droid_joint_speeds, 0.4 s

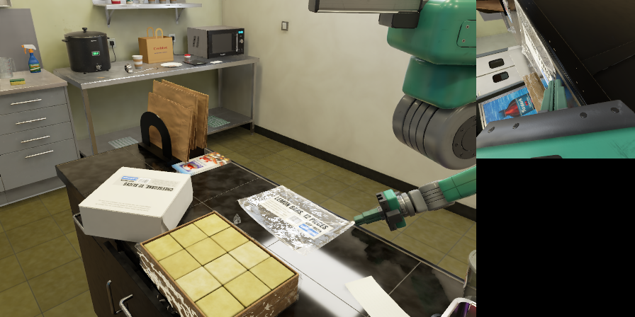R joints 164 84 -140 99 -10 44 -41, -25 -335 23, 89 -6 -45, -45 3 -89, 1. Torso joints 287. Base. Camera 323 549 641, 2 -90 -43, -100 -3 1

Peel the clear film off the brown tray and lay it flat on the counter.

[-0.10, -0.01, 0.01, -0.01, -0.03, 0.01, 0.02, 1.00, 0.000, 0.000, 0.000, 0.000]
